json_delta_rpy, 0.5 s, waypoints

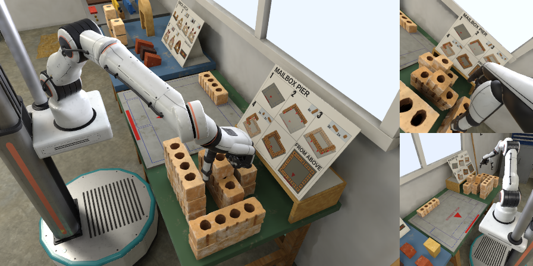R 475 -565 275, 0 0 -100, 99 15 0, 87, tips 21 -7 176, 21 140 178, 9 62 105, -14 57 94, -30 55 84. Base. Camera 167 -1084 961, 29 68 -67, 92 -40 -1

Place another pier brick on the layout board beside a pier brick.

{"arm": {"position": {"x": -30.8, "y": -76.4, "z": -66.5}, "rotation": {"roll": -0.1, "pitch": 0.1, "yaw": -8.6}, "grip": 0.65, "thumb": {"thumb_x": -0.2, "thumb_y": 0.0, "thumb_z": 0.0}, "index": {"index_x": 0.0, "index_y": -0.1, "index_z": 0.0}, "middle": {"middle_x": 0.0, "middle_y": 0.0, "middle_z": -0.5}, "ring": {"ring_x": 0.0, "ring_y": 0.1, "ring_z": -0.1}, "little": {"little_x": 0.1, "little_y": 0.3, "little_z": -0.6}}, "base": {"forward": 0.4, "left": 0.5, "turn_left": 0.0}}
